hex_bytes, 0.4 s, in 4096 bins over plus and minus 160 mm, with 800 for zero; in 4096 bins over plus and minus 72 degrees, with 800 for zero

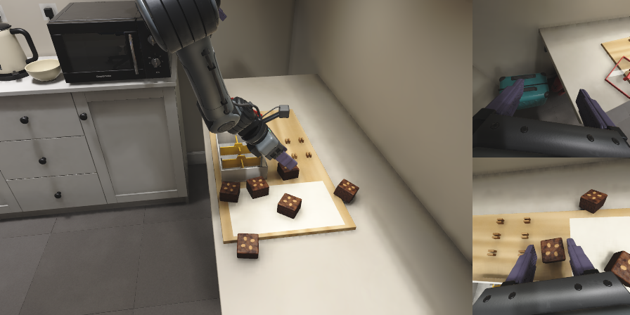R 134 549 724, 65 73 20, 30 0 -95, 55. L -78 405 1525, 68 68 -26, -36 0 -93, 94. Base. Camera 626, 0 61 80, 100 0 0

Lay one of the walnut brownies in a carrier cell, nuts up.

7F47F983A80080080069E800800800800800800000800800800
